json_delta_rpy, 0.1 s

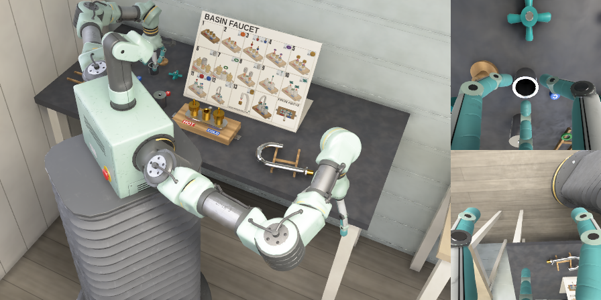R 376 -454 1108, 0 0 -100, 0 100 0, 142, tips 0 -82 147, 71 41 147, -71 41 147. L 395 633 886, 0 0 -100, -28 -96 0, 49, tips 0 33 146, 28 -16 146, -28 -17 145. Base. Camera -341 -1050 2205, 39 59 -71, 85 -52 3

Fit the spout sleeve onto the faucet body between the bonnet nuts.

{"left": {"position": {"x": -0.1, "y": 0.0, "z": -0.3}, "grip": 0.36}}
